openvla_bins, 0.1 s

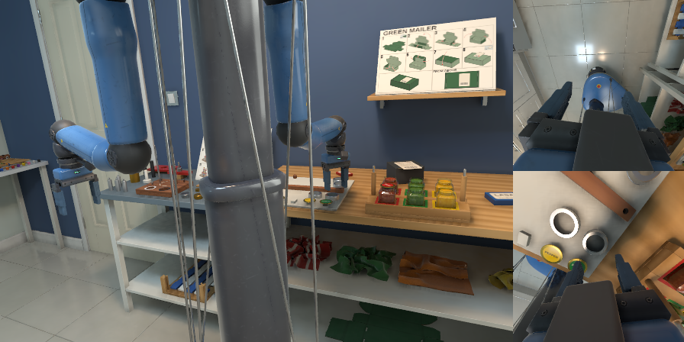R 297 54 1321, 7 97 25, 95 -14 28, 61. L -537 104 1078, 7 96 26, 61 -25 75, 94. Base. Camera 1284, -7 -96 -26

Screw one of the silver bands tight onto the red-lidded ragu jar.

127 129 131 128 127 127 165 128 128 128 128 128 128 255 128 128 128
